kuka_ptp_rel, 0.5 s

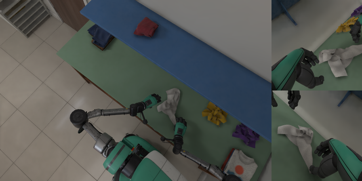R joints 97 39 -112 132 4 -73 99, 469 5 26, 40 14 -91, 86 28 42, 38, tips 15 21 124, 21 74 125, 4 74 125, -13 74 121, -28 77 109. L joints 114 94 -116 140 31 -30 55, 484 215 89, 38 -17 -91, -84 35 -42, 40, tips 15 -19 124, 21 -75 125, 4 -74 125, -13 -75 122, -27 -77 109. Torso joints 163. Base. Camera 218 193 1219, 21 17 -96, 60 -80 0

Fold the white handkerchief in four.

R: PTP_REL {A1 -0.06, A2 -0.06, A3 -0.04, A4 -0.03, A5 -0.06, A6 -0.03, A7 0.03}
R: GRIP(55.7)
R: SET_thumb({thumb_x -0.2, thumb_y -1.6, thumb_z -0.8})
L: PTP_REL {A1 -1.36, A2 -12.09, A3 -5.19, A4 1.00, A5 -19.64, A6 -9.75, A7 22.43}
